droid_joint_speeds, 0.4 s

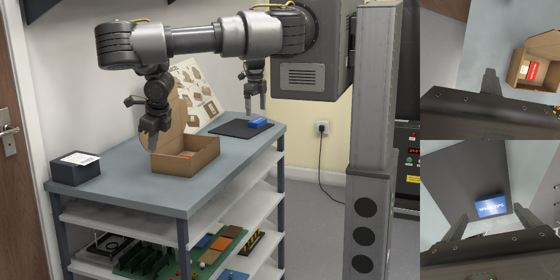R joints 92 64 -122 100 -60 -4 -45, 434 -490 80, 0 0 -100, -19 -98 0, 101. L joints 92 41 -110 122 -59 -25 -13, 494 218 150, 32 -16 -93, 0 -99 17, 0. Torso joints 806. Base. Camera -297 1376 628, 43 -84 -32, -90 -44 -5

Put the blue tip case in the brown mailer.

[-0.02, -0.01, 0.00, -0.01, 0.01, -0.01, -0.01, 0.08, 0.00, 0.00, 0.00, 0.00, 0.00, 0.00, 0.01, 1.00, 0.000, 0.000, 0.000, 0.000]
